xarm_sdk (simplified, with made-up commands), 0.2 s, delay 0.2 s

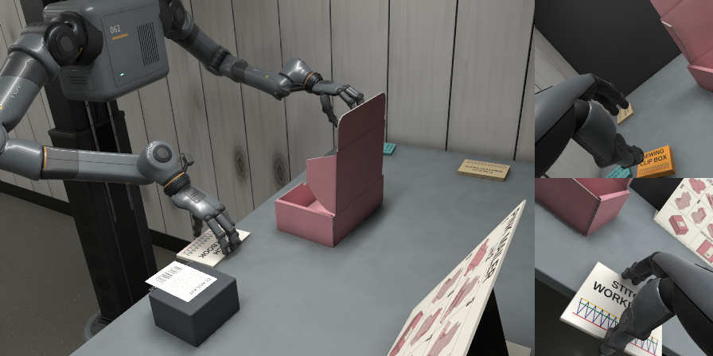R 455 -236 20, 5 6 -100, 99 -14 4, 96, tips 17 -9 123, 29 103 125, 6 106 124, -18 104 121. L 610 284 144, 49 -11 -87, -85 19 -50, 62, tips 17 -8 123, 27 -86 125, 6 -86 124, -16 -86 121. Base. Camera 1032 -1053 627, -42 80 -43, 90 43 -8
right.set_servo_cartesian([454.7, -236.4, 20.1, 177.7, -3.6, 81.9])
right.set_gripper_position(850)
right.move_thumb(17.1, -8.7, 123.2)
right.move_index(28.7, 102.8, 124.6)
right.move_middle(5.6, 106.1, 124.2)
right.move_ring(-17.7, 103.5, 121.2)
left.set_servo_cartesian([610.2, 284.4, 143.7, -150.2, 0.1, -102.5])
left.set_gripper_position(549)
left.move_thumb(16.9, -7.7, 123.4)
left.move_index(27.1, -85.9, 124.9)
left.move_middle(5.6, -86.4, 124.3)
left.move_ring(-16.1, -86.3, 121.2)
base.move(0.0, 0.0, 0.0)

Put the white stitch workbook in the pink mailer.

right.set_servo_cartesian([451.6, -236.6, 23.0, 177.7, -3.1, 81.8])
right.move_thumb(17.1, -14.0, 121.1)
right.move_index(29.2, 107.2, 122.6)
right.move_middle(5.6, 108.1, 123.3)
right.move_ring(-18.3, 108.2, 120.1)
left.set_servo_cartesian([610.3, 284.3, 143.6, -150.2, 0.1, -102.5])
left.move_thumb(17.0, -8.3, 123.5)
left.move_index(27.0, -86.3, 124.2)
left.move_middle(5.6, -86.0, 124.7)
left.move_ring(-16.0, -85.7, 121.2)
